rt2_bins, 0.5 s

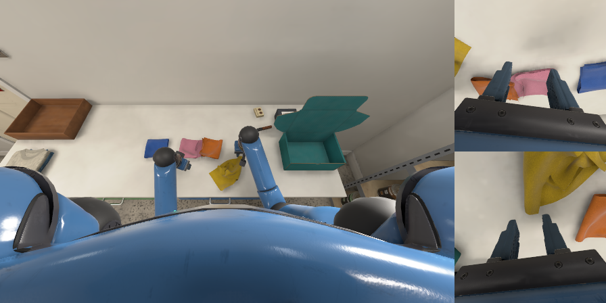R 446 -80 84, 13 2 -99, 0 100 2, 39. L 380 221 97, 27 0 -96, 33 94 10, 56. Base. Head 0 63. Camera 93 0 801, 46 0 -89, 0 -100 0

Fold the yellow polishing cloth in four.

0 144 99 108 131 153 129 150 128 128 128 128 128 128 102 128 128 128 128 128
